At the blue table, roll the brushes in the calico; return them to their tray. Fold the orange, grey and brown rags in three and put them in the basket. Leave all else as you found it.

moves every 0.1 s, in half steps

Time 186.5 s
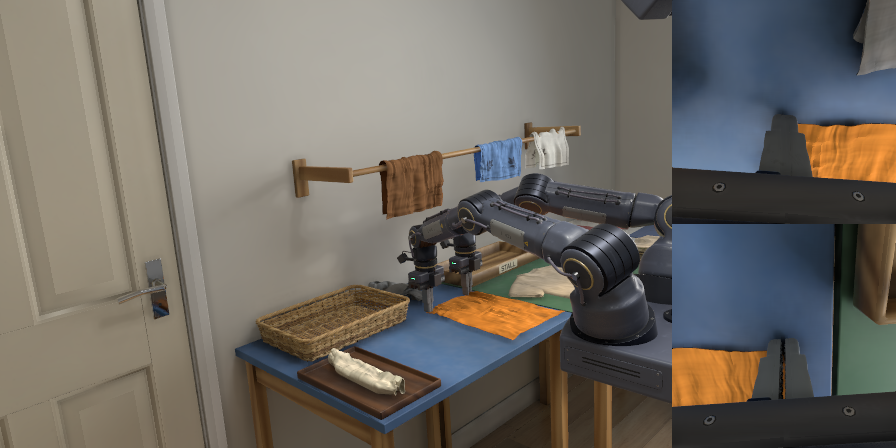C512 R591658696500600500577500564002e626570632 L555658666500600500577500564000e581572597

L504492498
L503490500
L504492501
L510494504
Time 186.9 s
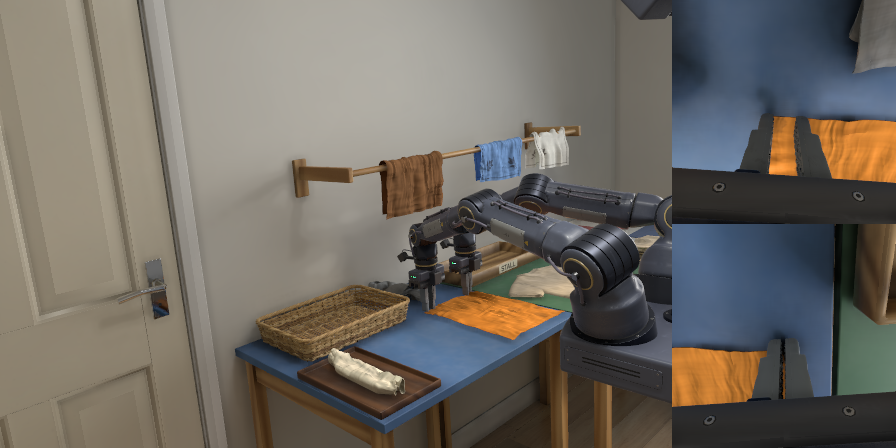C512 R591658696500600500577500564002e626570632 L555657667500600500577500564025e582571598

L514498508
L516498510499500501500
L514500508
hold
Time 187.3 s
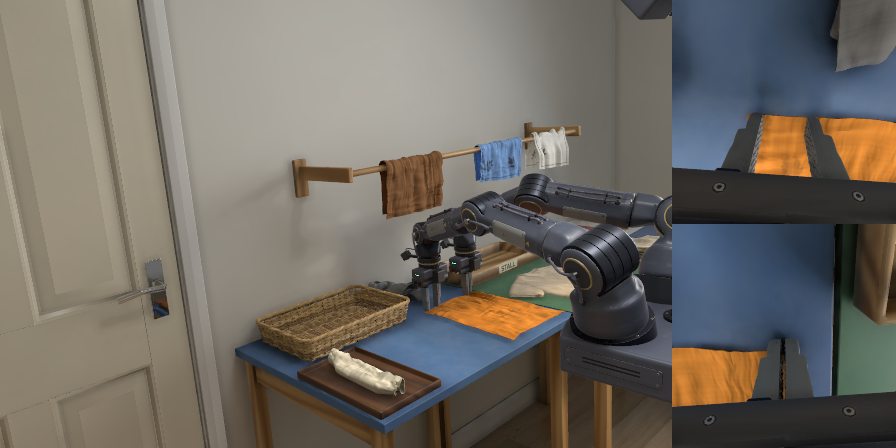C512 R591658696500600500577500564002e626570632 L558657669500600499577501564036e584573599

L504500498
hold
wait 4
L501498496
hold
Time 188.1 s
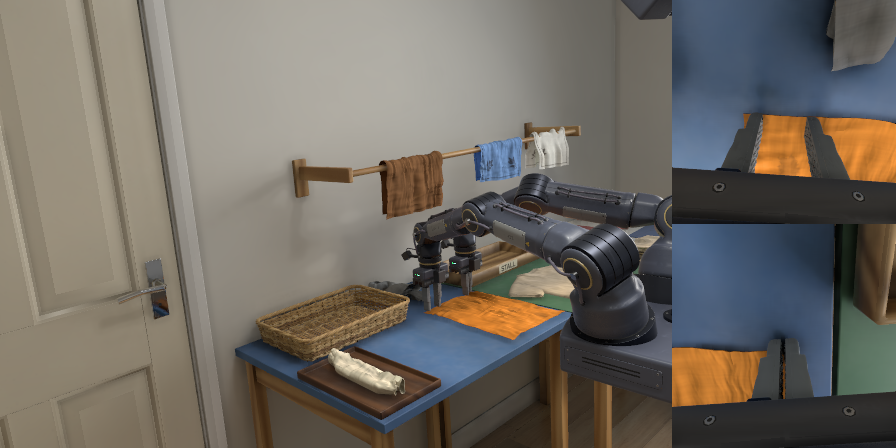C512 R591658696500600500577500564002e626570632 L558657669500600499577501564036e584573599

hold
hold
L500502497
L500504497
L501506496
